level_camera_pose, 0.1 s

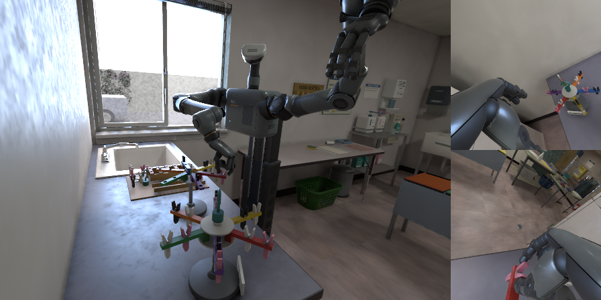R 15 337 840, -6 100 -1, 94 5 -34, 13, tips 17 26 124, 25 67 125, 6 44 74, -13 40 66. L 281 -44 553, 0 100 0, 73 0 68, 96, tips 17 13 122, 29 -106 123, 6 -107 125, -18 -107 121. Base. Camera 535, 2 28 96, 100 -6 0
R504584460494600499594505466013t500500500i500500500m500500500r500500500 L570489388500600500573500568096t500500500i500500500m500500500r500500500 B500500500

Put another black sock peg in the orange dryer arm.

R504581460495600500594505466013t500501500
